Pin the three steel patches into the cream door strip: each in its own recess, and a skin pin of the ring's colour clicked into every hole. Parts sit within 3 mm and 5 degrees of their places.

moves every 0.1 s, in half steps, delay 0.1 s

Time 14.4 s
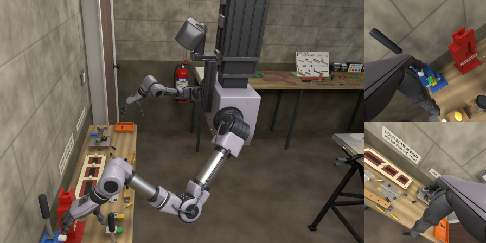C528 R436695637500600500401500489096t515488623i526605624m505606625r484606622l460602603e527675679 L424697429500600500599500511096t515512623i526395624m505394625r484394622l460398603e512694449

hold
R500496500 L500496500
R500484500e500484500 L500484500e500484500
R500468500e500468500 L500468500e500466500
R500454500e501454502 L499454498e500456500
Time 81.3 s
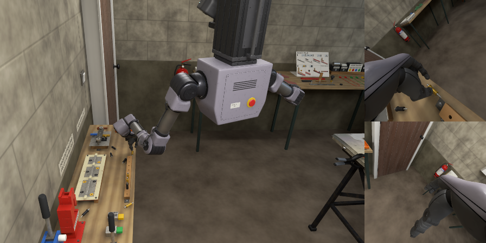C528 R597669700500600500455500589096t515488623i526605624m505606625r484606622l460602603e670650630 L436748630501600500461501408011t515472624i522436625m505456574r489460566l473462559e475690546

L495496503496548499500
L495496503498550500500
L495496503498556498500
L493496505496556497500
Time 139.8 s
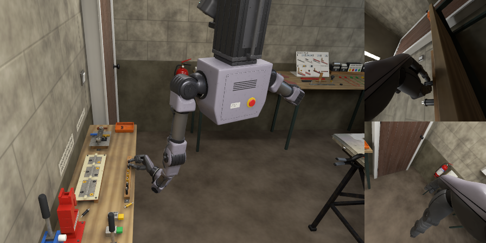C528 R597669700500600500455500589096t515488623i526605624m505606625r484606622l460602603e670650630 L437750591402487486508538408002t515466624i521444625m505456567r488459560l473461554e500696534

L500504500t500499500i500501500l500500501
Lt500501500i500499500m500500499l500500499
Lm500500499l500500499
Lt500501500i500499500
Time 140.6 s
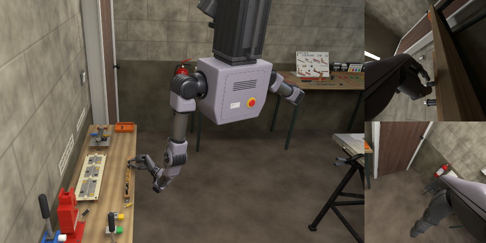C528 R597669700500600500455500589096t515488623i526605624m505606625r484606622l460602603e670650630 L440749592402487486509538408006t515469624i522441625m505456567r488459560l473461554e501696533

L504452490500496498500i500496500m500501505r500501505l500501504
L482448463506490489500m500500504l500500503
L468452436511484482500m500500503r500500502l500500502
L459458418514480476500r500500501
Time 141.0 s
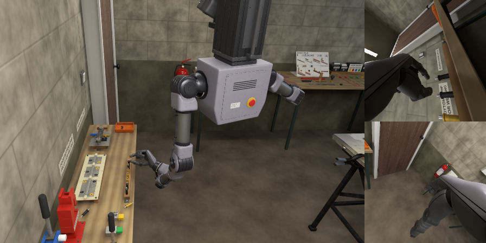C528 R597669700500600500455500589096t515488623i526605624m505606625r484606622l460602603e670650630 L440739586402494480516540410011t515472624i522436626m505456573r489460565l473462558e508694521

L455462416514476476500
L455468414514476474500
L454476411514476474500
L454482409514476476500
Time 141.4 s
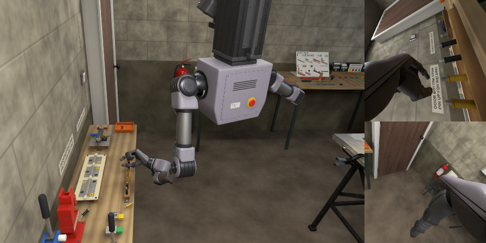C528 R597669700500600500455500589096t515488623i526605624m505606625r484606622l460602603e670650630 L430733567408516465539543419011t515472624i522436626m505457574r489460566l473462559e510689504

L452488409514474474500
L453496413514474476500
L456500420514476478500
L457504418514476478500
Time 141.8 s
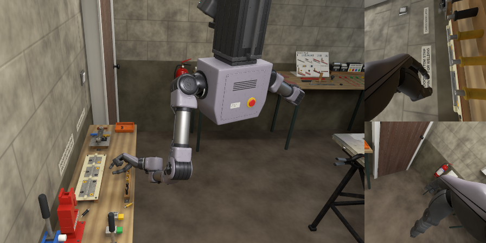C528 R597669700500600500455500589096t515488623i526605624m505606625r484606622l460602603e670650630 L421731547421537452561542432011t515472624i522436626m505457574r489460566l473462559e505683492

L454508411512476476500
L450514409512476474500
L450520409514474474500
L452528411514474476500
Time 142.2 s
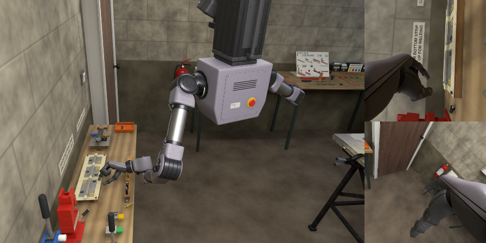C528 R597669700500600500455500589096t515488623i526605624m505606625r484606622l460602603e670650630 L411735528439557445578534448011t515472624i522436626m505457574r489460566l473462559e494674481

L450534411512476476500
L450538411512476476500
L454538420512478478500
L466540438509482483500
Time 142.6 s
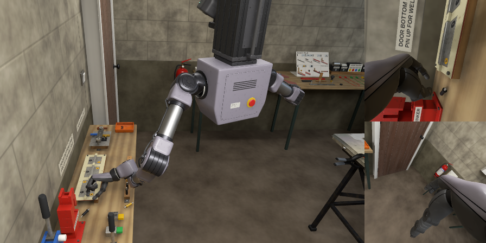C528 R597669700500600500455500589096t515488623i526605624m505606625r484606622l460602603e670650630 L403742512458571443590524464011t515472624i522436626m505457574r489460566l473462559e480663475

L479534464506490491500
L492522485
L497508495500498500500
hold
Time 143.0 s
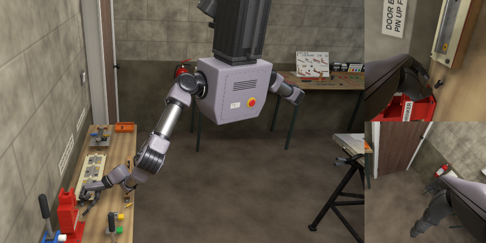C528 R597669700500600500455500589096t515488623i526605624m505606625r484606622l460602603e670650630 L398749502470577444595517472011t515472624i522436626m505457574r489460566l473462559e476662476

hold
hold
L498518500
L498536500
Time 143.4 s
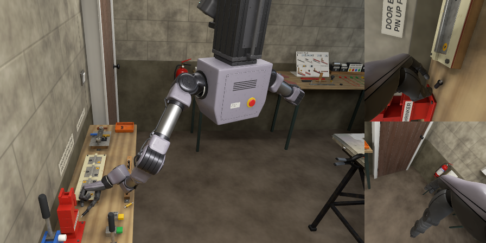C528 R597669700500600500455500589096t515488623i526605624m505606625r484606622l460602603e670650630 L398750502470576443595517473011t515472624i522436626m505457574r489460566l473462559e476662476

L500536500
L500526500
L500514500
hold
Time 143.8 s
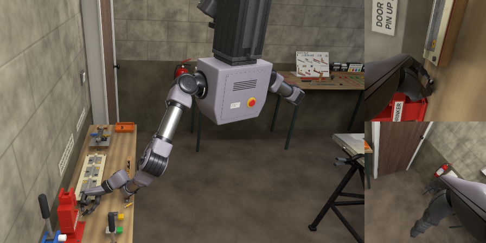C528 R597669700500600500455500589096t515488623i526605624m505606625r484606622l460602603e670650630 L398757502470576443595517473011t514472624i522436626m505457574r489460566l473462559e479669481

hold
Lt502499500i500501500
Lt502496500i500505500
hold
Li500505500
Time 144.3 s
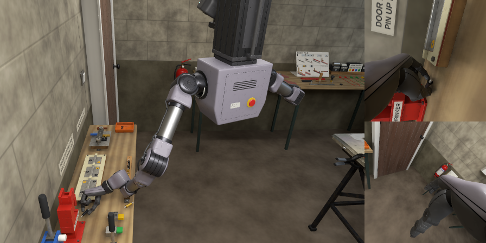C528 R597669700500600500455500589096t515488623i526605624m505606625r484606622l460602603e670650630 L398757502470576443595517473008t514470624i522438626m505457574r489460566l473462559e479669481

Lt501496500i499505500
Li499505500
Lt501497501i499506500
Lt500496500i499507499
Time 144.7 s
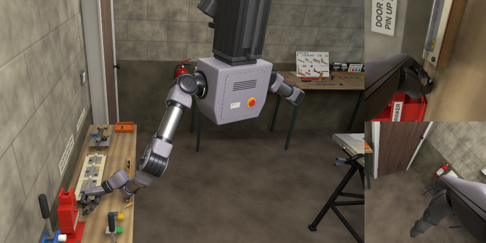C528 R597669700500600500455500589096t515488623i526605624m505606625r484606622l460602603e670650630 L398757502470576443595518473002t514467624i521443626m505457574r489460566l473462559e479669481

Lt501498499i500505498
Lt501494497i499508496m500500498r500500498l500500499
Lt501492497i499510496m500500497r500500497l500500497
Lt501491498m500500497r500500497
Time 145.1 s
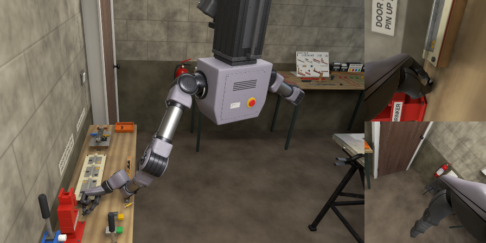C528 R597669700500600500455500589096t515488623i526605624m505606625r484606622l460602603e670650630 L398757502469576443595518473001t514466624i521445626m505457573r489460565l473462559e479669481

Lt502492498m500500497r500500497l500500498
Lm500500497r500500497l500500498
Lm500500497r500500497l500500498
L500498498
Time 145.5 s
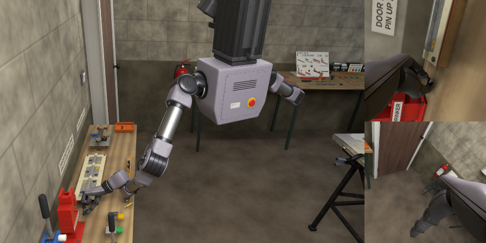C528 R597669700500600500455500589096t515488623i526605624m505606625r484606622l460602603e670650630 L398757502469576443595518473000t514466624i521445626m505456569r489460561l473462555e479669481

L500482498m500500497r500499497l500499498
L500464498t502493498i499508497m500500497l500499498
L500460500t502496499i500505498r500499499
L500466502m500499500r500499501
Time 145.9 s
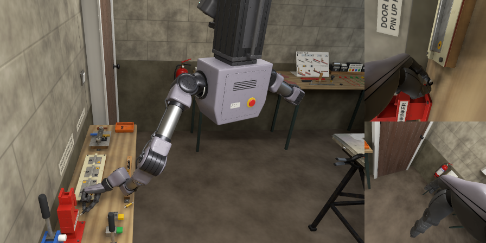C528 R597669700500600500455500589096t515488623i526605624m505606625r484606622l460602603e670650630 L398752502470577443595518473000t514466624i521445626m505456565r488459557l473461553e478666478

L500480502i500504498m500500501r500500502l500500501
Lm500500502
hold
hold
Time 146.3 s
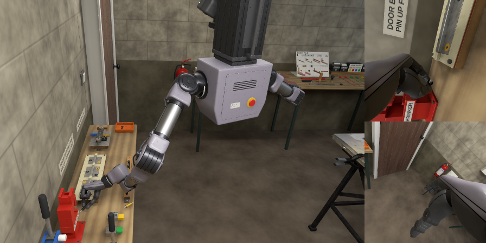C528 R597669700500600500455500589096t515488623i526605624m505606625r484606622l460602603e670650630 L398748502470577443595517473001t515466624i521444625m505456567r488459559l473461554e475661476

B502497503
B507490513
B515479527
B524469540
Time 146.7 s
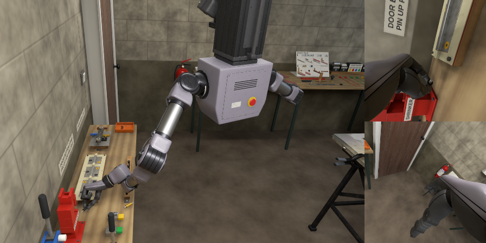C528 R596669702500600500453500588096t515488623i526605624m505606625r484606622l460602603e669650634 L400748501471576443595517474001t515466624i521444625m505456567r488459559l473461554e478661476

B531462550
B535456558
B538452563
B539451564
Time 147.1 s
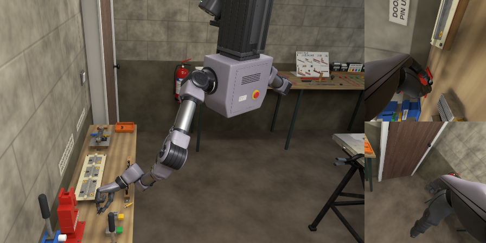C528 R582669724500600500441500581096t515488623i526605624m505606625r484606622l460602603e664650667 L417748497479577439598517488001t515466624i521444625m505456567r488459559l473461554e498661483

B537454561
B533459555
Lt500495499m500500501r500500501l500500501 B528465547
B521473536
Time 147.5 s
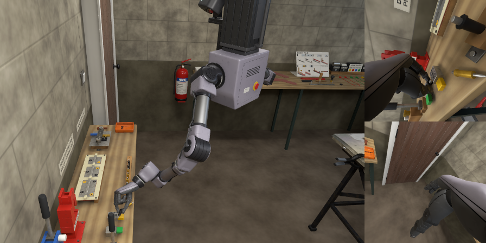C528 R558669752500600500426500567096t515488623i526605624m505606625r484606622l460602603e652650708 L442748496492577436598517508001t515466624i521444625m505456567r488459559l473461554e522661497

B512484522
B504494507
hold
hold
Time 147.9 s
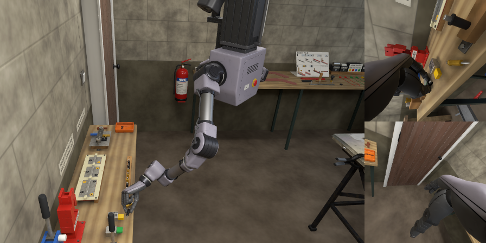C528 R550669758500600500422500563096t515488623i526605624m505606625r484606622l460602603e644650724 L449748496495576436597518514001t514466624i521444625m505456568r488459560l473461555e531661504

hold
hold
L499498504502498501500
L497484522508494505500
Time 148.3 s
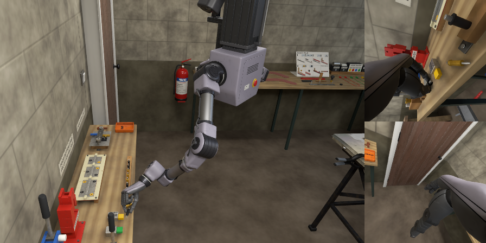C528 R550669758500600500422500563096t515488623i526605624m505606625r484606622l460602603e645650723 L449748496495576436598517514001t514466624i521444625m505456568r488459560l473461555e530661503

L494468546516490508500
L491452566523484513500
L492446578528480516500
L491446583530478517500
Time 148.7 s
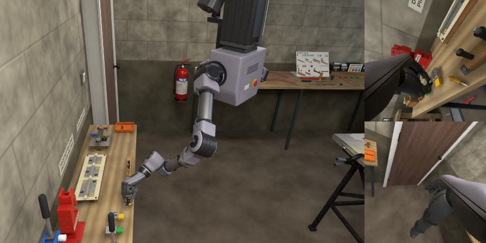C528 R550669758500600500422500563096t515488623i526605624m505606625r484606622l460602603e645650724 L447740508494584447594523526001t514466624i521444625m505456568r488459560l473461555e528658501

L489448586531478518500t502494498i500505498
L489454586531478518500t502493498i500506498m500500499r500500499l500500499
L490460592533478519500t501494499m500500498
L491468594534476517500t501494498
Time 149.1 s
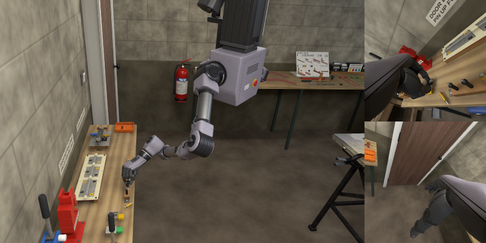C528 R550669758500600500422500563096t515488623i526605624m505606625r484606622l460602603e645650724 L445730528489594467584526547000t514465624i521444625m505456567r488459560l473461554e526658502

L490474596536476519500t501496499i500505499
L490482596535476520500m500500501
L491488594535476520500r500500501l500500501
L489494600536476521500
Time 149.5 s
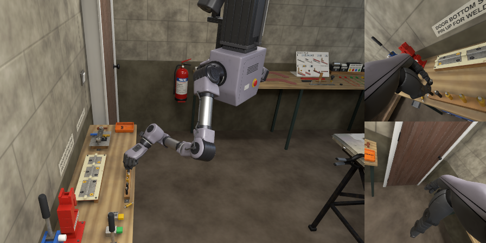C528 R550669758500600500422500563096t515488623i526605624m505606625r484606622l460602603e645650724 L442725550479597490570522568000t514466624i521444626m505456567r488459559l473461554e530673514

L490500596535476520500m500500501
L492510600535474520500
L492516600535476520500
L491524597535478520500
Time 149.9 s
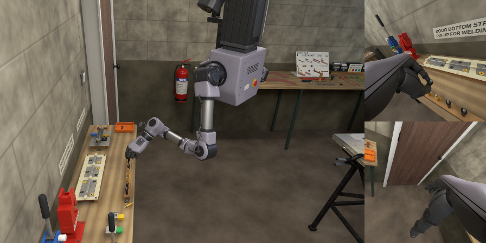C528 R550669758500600500422500563096t515488623i526605624m505606625r484606622l460602603e645650724 L440725572464593510553512584001t514466624i521444626m505456568r488459560l473461555e537689539

L491532594535476520500
L492540593535478520500
L492544588533478519500
L494548587533478519500
